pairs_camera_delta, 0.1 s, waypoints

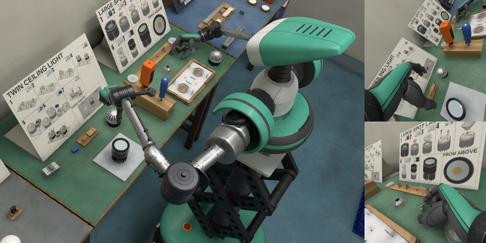R -20 -324 2041, -48 88 0, -88 -48 1, 24, tips 15 19 124, 15 71 125, 6 43 74, -10 40 66, -22 39 60. L -237 -44 1498, -19 61 77, 32 78 -54, 83, tips 15 2 125, 24 -95 125, 7 -96 125, -10 -41 66, -21 -39 59. Base. Camera 1384, 18 -62 -77

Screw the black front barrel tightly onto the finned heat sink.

R: position x=+8 y=-14 z=-1 rotation rx=-0.2 ry=+0.2 rz=-0.2 grip=+1 thumb thumb_x=-4 thumb_y=-1 thumb_z=+0 index index_x=+0 index_y=+0 index_z=+0 middle middle_x=+0 middle_y=+0 middle_z=+0 ring ring_x=+0 ring_y=+0 ring_z=+0 little little_x=+0 little_y=+0 little_z=+0 | L: position x=+0 y=+0 z=+0 grip=-1 thumb thumb_x=+0 thumb_y=+0 thumb_z=+0 index index_x=+0 index_y=-1 index_z=+0 middle middle_x=+0 middle_y=+0 middle_z=+0 ring ring_x=+0 ring_y=+1 ring_z=-2 little little_x=+0 little_y=+0 little_z=+0 | base forward=+0 left=+0 turn_left=+0.0
